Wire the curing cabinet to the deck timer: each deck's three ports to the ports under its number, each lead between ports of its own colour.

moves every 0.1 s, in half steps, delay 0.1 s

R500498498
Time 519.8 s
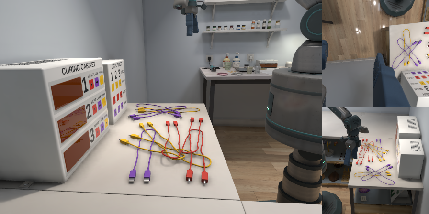C518 R540491545500600500454500411090e606401481

B502505500
B507516500
R499496494 B512528500
B514533500
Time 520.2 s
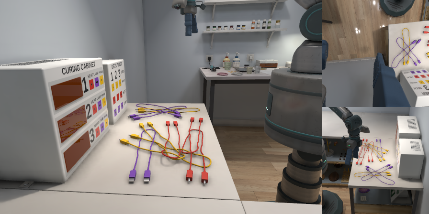C518 R535491541500600500454500411090e601401477

B511527500
B505514500
hold
hold
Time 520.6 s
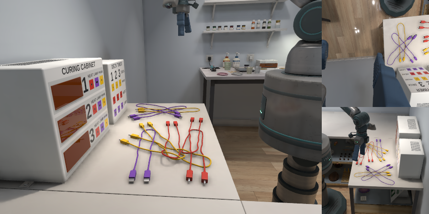C518 R528491535500600500454501411090e595401472

hold
hold
hold
hold
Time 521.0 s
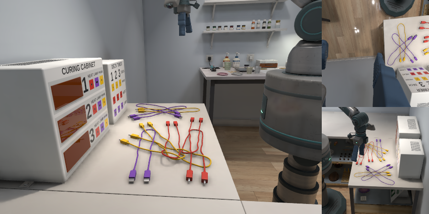C518 R529491536500600500454500411090e595401472

hold
R500500498
R500508498e495514503
R501520496e495526503
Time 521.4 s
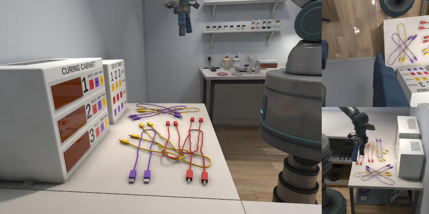C518 R529492536500600500454500411090e595402472

R503532496e498538502
R502540498e495544503
R502548498e495546505
R500546498e495546505
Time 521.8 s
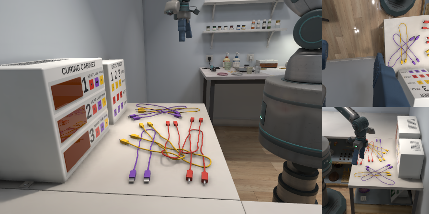C518 R529501536500600500454500411090e595410473

R501542496e495546503
R501538496e498546502
R500540498e495546503
R500538498e495544503
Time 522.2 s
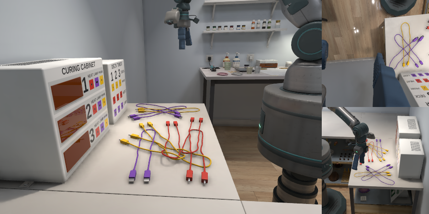C518 R529511535500600500454500411090e595419473

R502536498e497544504
R502536498e498544502
R502540498e495546503
R500540498e495546503
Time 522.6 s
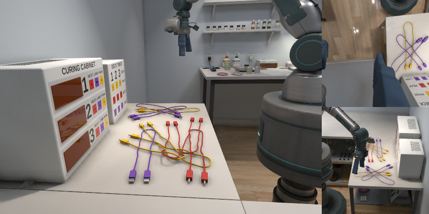C518 R529520536500600500454500411090e595428473

R501540496e495546503
R501540496e495546503
R500540498e495546503
R500538498e497544504
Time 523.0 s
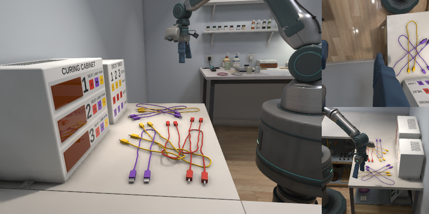C518 R529529536500600500454500411090e595437473

R502538498e497544504
R503536496e498544502
R502532498e498544502
R500520498e498538502
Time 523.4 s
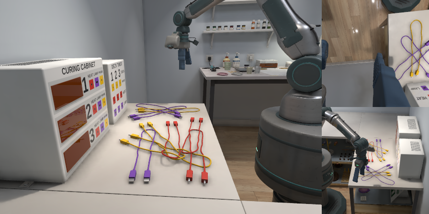C518 R529537536500600500454500411090e595446472

R500508498
hold
hold
hold
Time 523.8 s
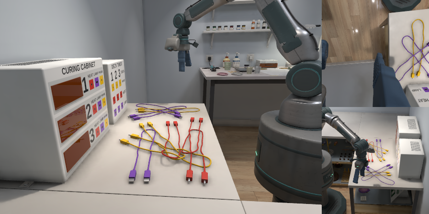C518 R529539536500600500454500411090e595448472

hold
R498490487500502500460
R492482476502504502460
R484488454501508504460
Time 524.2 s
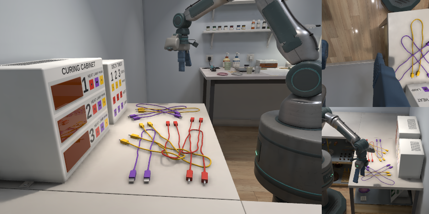C518 R528537533500600500453500412090e596447471

R476502434501512506500
R467514418502514509460
R464520410504516511476
R463522407504518511500
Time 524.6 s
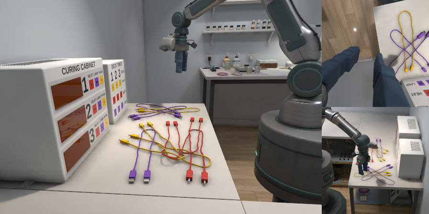C518 R521540518494600503444499417027e597444462

R463524407502518511500
R463526407502518511500
R463526407504518511500
R465526408504518509500
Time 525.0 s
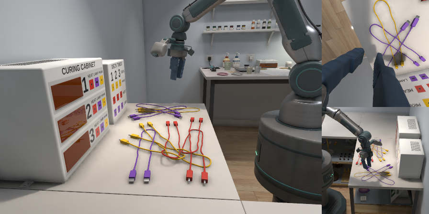C518 R513546498487599507433497426027e598441454

R464526410504516509500
R464526410504516511500
R464526410504518511500
R464528410504518509500
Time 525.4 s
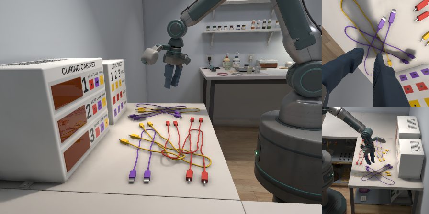C518 R505552478482598513424495435027e595441446

R464528410504518509500
R466530410504518509500
R466530412504518509500
R464530414506518509500
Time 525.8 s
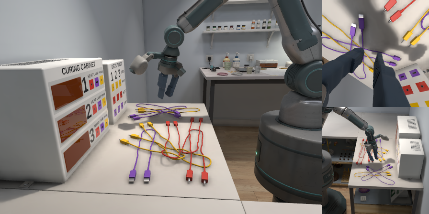C518 R496559459479596520416493446027e589444439

R464532414506518509500
R467534416507516507500
R468536423505516507500
R473538440505514507500
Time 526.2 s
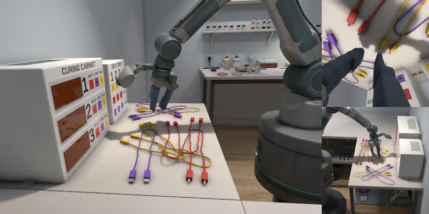C518 R488566441477593528410491457027e579449430

R479538459503510505500
R490532480
R495524495500502502500
R500512500
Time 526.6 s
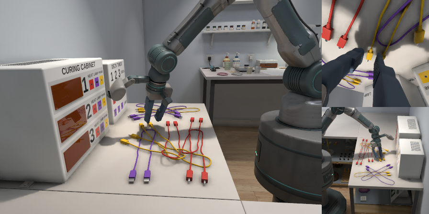C518 R485574435477592531408490461027e573454426

hold
hold
hold
R502498502
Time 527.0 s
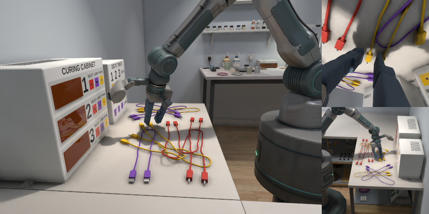C518 R485575435476592531409490461027e573454426

hold
R502496502
R504494503
hold
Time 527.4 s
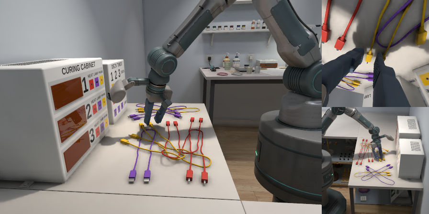C518 R485575436476592531409490461027e573454426

hold
hold
R502500502500500500494
R501502504500498500500
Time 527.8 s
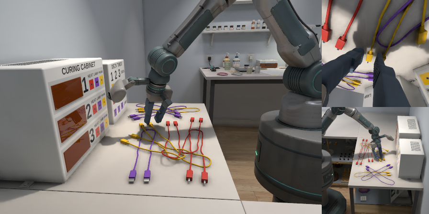C518 R485575436477592531409490461026e573454426

R500504508
R502506509500498500500
R502506509
R503506507
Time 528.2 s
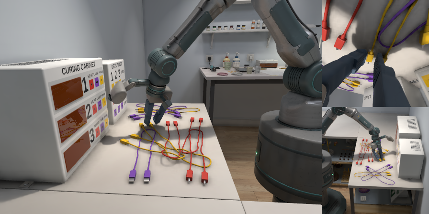C518 R485576437476592530409490460021e572454427

R503508507
R503508507
R500506508
R500506508
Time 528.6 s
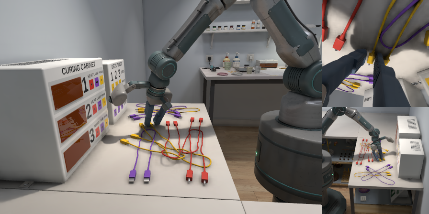C518 R485578439476592530409490460021e571455427

R498506508
R502498500
hold
hold
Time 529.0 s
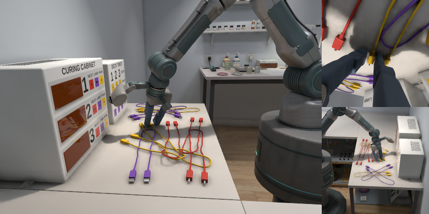C518 R485579439476592530409490460021e571455427

hold
hold
hold
R502498500500500502479
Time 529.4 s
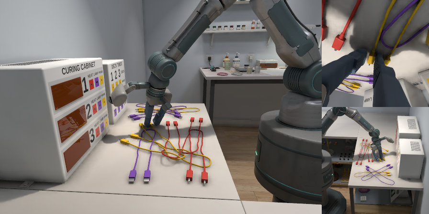C518 R485579439476592530409490460021e571455427

hold
R502498500500498500500
hold
hold
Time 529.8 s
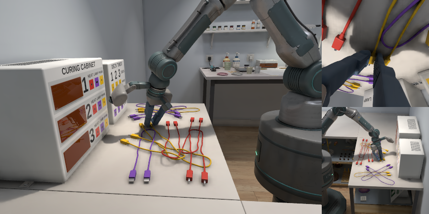C518 R485579439476592530409490459012e571455427

hold
R502496500
R502490500
R502482500
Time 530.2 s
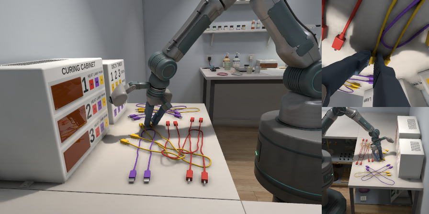C518 R485578439476592530409490459012e571455427

R504472501
R504466501
R502472500
hold
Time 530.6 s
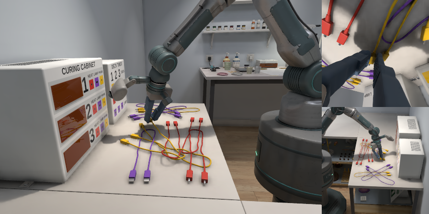C518 R485573439476592530409490459012e574453428

hold
hold
hold
hold
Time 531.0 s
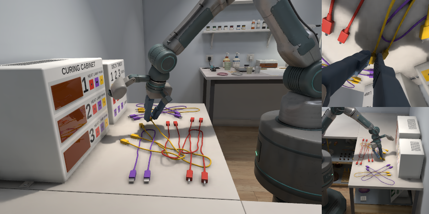C518 R485573439476592530409490459012e574453428

hold
hold
hold
R509488508500506500500
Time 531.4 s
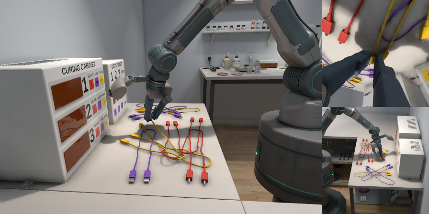C518 R485573439476592530409490459012e574453428

R517480519500514500500
R531482539500526500500
R542492555500538500500
R549502562502542500500
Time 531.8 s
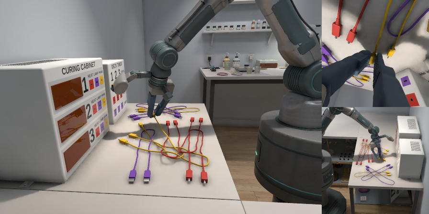C518 R490570446482592534403489476012e577451430

R546510558502540500500
R534520543502530500500
R523528529500518498500
R511528514500510498500
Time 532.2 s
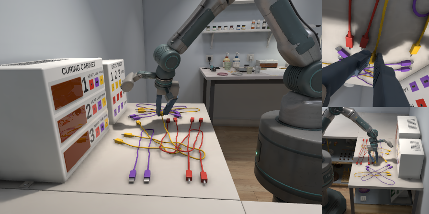C518 R497575456490592537401490498012e575452433

R507524505
R504512501
hold
hold
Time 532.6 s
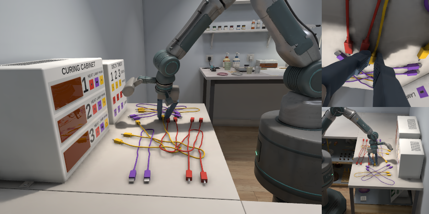C518 R498578456491592537401490500012e574453433

R502498500
hold
hold
hold
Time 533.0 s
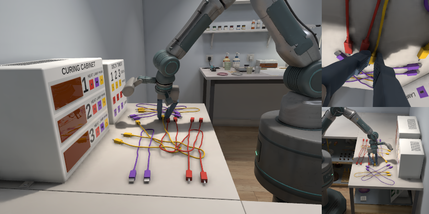C518 R498578456491592537400490500012e574453433

hold
hold
hold
hold
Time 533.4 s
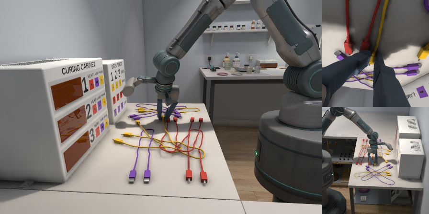C518 R498578456491592537400490500012e574453433

R502498500500500500510
hold
hold
hold
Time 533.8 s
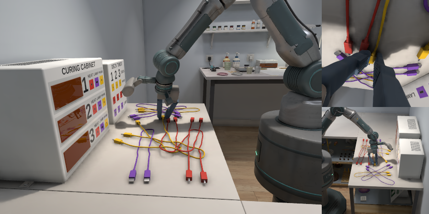C518 R497577456491592537400490500021e574453433

hold
hold
R504500503
R502496502
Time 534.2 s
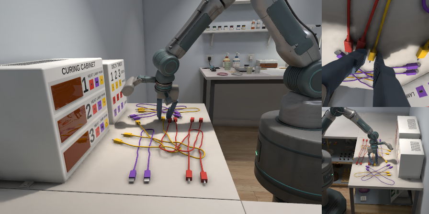C518 R498577456491592537400491500021e574453433

R502488500
R500474490500496502500
R498464477500490502500
R490464466500480502500
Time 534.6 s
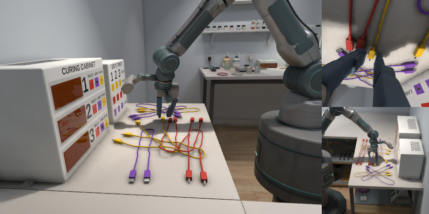C518 R497573454489592537401490497022e577451432

R480470453500468500500
R469476441500456500500
R463482436500448502500
R462488434500444502500
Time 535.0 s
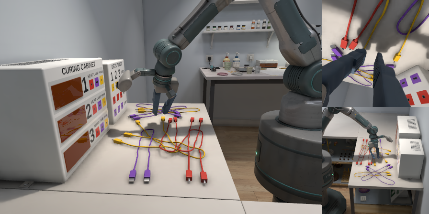C518 R491568442479592533406490467022e579449429

R462490434500444500505
R460492433498444500500
R460494433498444502500
R460496433498444502500
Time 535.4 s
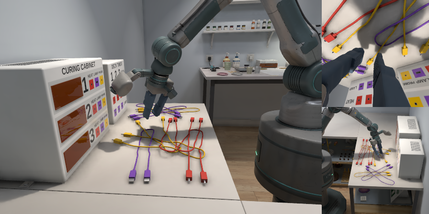C518 R482567428467592521428490432027e579450426

R461498436498446502500
R464500442500450502500
R471506450500456500500
R475516463498466500500
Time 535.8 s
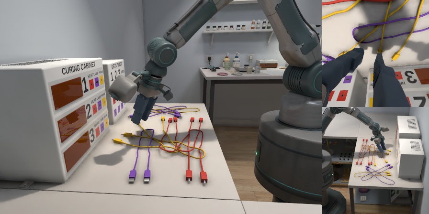C518 R474568415462592508458490410027e575453424

R478524475498476500500
R486526489
R493520497500496502500
R498510500500498502500
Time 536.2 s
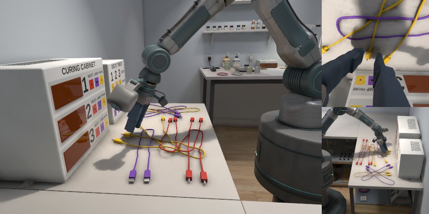C518 R470573411461592503468490406027e570456423

hold
hold
R504496503500500500494
R504498503
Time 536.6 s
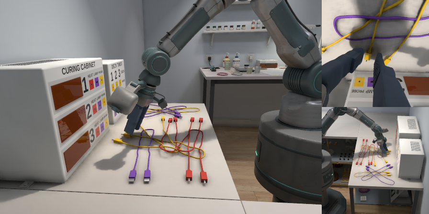C518 R470574411461592503468490406027e570457423

R503502505500502500500
R505506507500504500500
R503508507
R501508506
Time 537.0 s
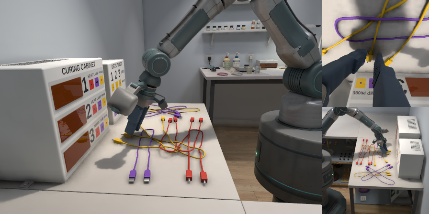C518 R470575412461592504467490406021e570457423

R499508504
R497506504
R495504503
R495504505
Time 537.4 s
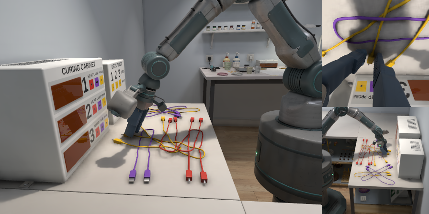C518 R469577413462592504467490406021e568458423

R495504505
R495504503
R493504503
R493504503
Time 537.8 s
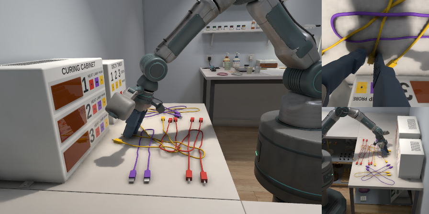C518 R468579414462592504467490406021e567460423

R502498500
hold
hold
hold
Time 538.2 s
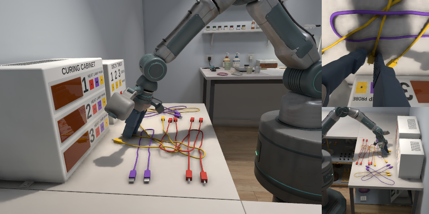C518 R468579414461592504467490406021e567460423

hold
hold
R504498501500500500479
hold
